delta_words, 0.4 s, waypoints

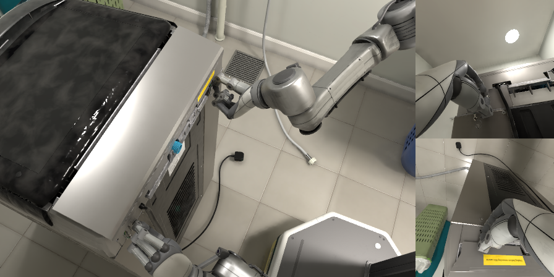R 29 727 519, -75 15 65, -9 94 -32, 0, tips 18 42 122, 20 59 124, 7 49 67, -11 46 60. L -132 727 168, -72 2 69, 18 97 16, 4, tips 17 -36 122, 18 -66 123, 7 -47 80, -11 -44 72. Base. Camera 718, 2 89 45, 100 -2 0

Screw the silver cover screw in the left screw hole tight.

R left 2 away 2 tipnear 13 tipleft 6t505532481i507470476m500500500r500499500 L left 3 down 1 away 1 tipaway 0 open 1t500500500i500500500m500500500r500500500 B500500500
